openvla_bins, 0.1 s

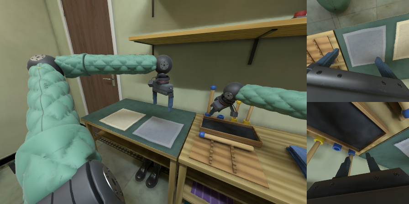R 390 61 707, 4 53 85, -93 33 -17, 47. L 46 18 602, 0 93 36, -60 -29 75, 110. Base. Camera 452, 0 -93 -37

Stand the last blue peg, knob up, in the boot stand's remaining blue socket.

126 131 122 117 124 121 108 128 128 128 128 128 128 255 128 128 128
